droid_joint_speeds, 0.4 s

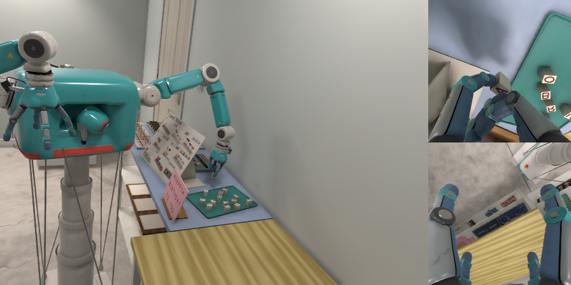R joints 91 52 -50 94 103 -115 -24, 442 -197 442, 0 0 -100, 0 100 0, 126, tips 0 -73 123, 72 0 123, 0 72 123, -72 0 123. L joints 14 114 -73 107 -64 33 47, 168 608 79, -5 -9 -100, 45 89 -10, 0, tips 0 -24 80, 15 0 123, 0 5 96, -16 0 124. Torso joints 539. Base. Camera 1288 -327 759, -73 59 -34, 58 80 15

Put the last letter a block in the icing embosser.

[0.00, 0.00, 0.00, 0.00, 0.00, 0.00, 0.00, 0.00, 0.000, 0.000, 0.000, 0.000, 0.000, 0.000, 0.000, 0.000, 0.000, 0.000, 0.000, 0.000, 0.08, 0.15, -0.82, -0.24, 1.04, -0.31, -2.46, 1.00, 0.000, 0.000, 0.000, 0.000, 0.000, 0.000, 0.000, 0.000, 0.000, 0.000, 0.000, 0.000, -0.001, 0.000, 0.000, 0.000]
